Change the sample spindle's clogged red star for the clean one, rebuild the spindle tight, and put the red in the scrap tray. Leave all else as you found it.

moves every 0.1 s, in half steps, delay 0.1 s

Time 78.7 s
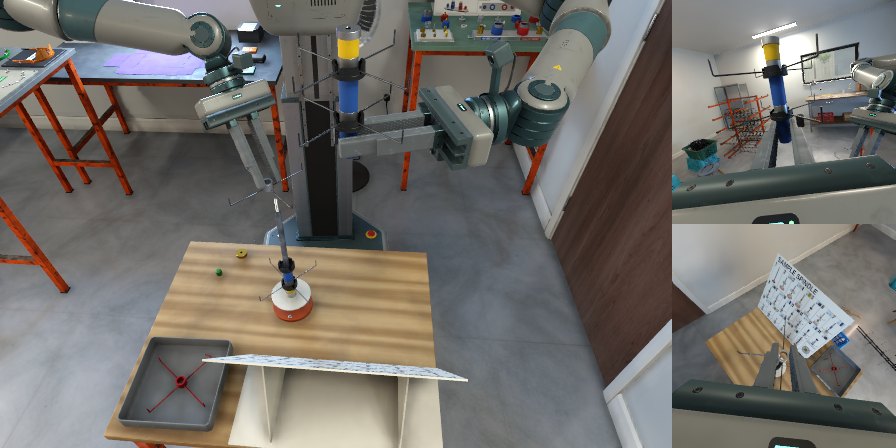C545 R468625402534582454419500441020e364553447 L499574362402500479479500598021e605562451

hold
R500502503
hold
hold
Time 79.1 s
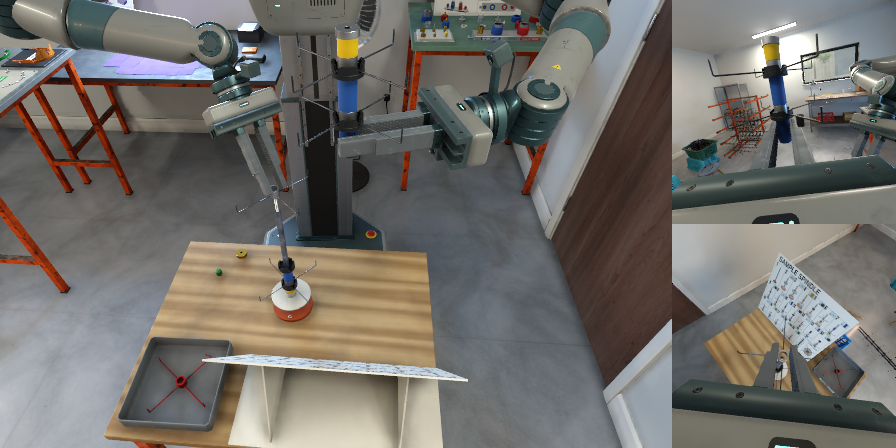C545 R469627402534582453419500441020e364555446 L499574362402500479479500598021e605562451

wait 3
R498498504
hold
hold
R497514502
R497530502
R497544502
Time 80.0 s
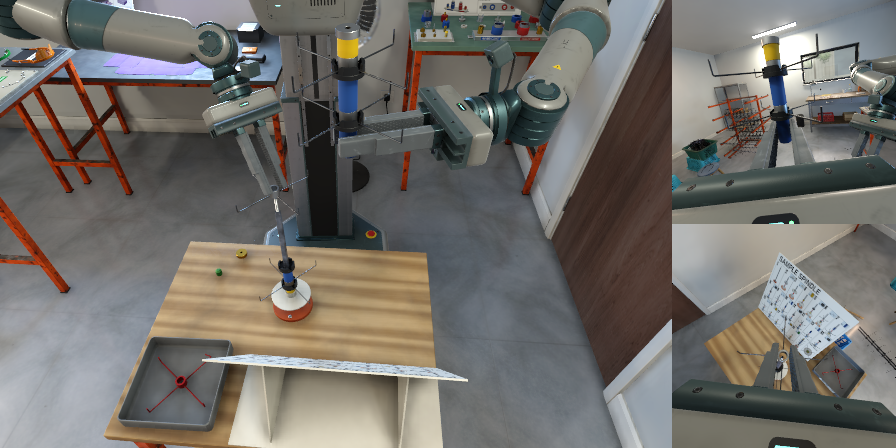C545 R469629402534582453419500441020e364556447 L499574362402500479479500598021e605562451

R500548503
R500550503
R500552503
R500564503
